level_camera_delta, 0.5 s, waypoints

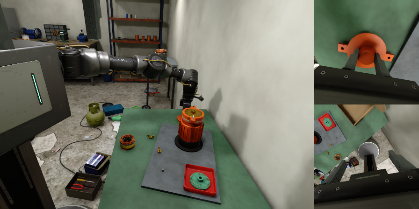R -118 18 218, 0 100 0, -39 0 -92, 110. L 209 561 949, 0 100 0, -21 0 -98, 40. Base. Camera 1372, 2 45 89, 100 -4 0

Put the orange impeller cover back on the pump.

R499500499500500500500 L517321479500500500490
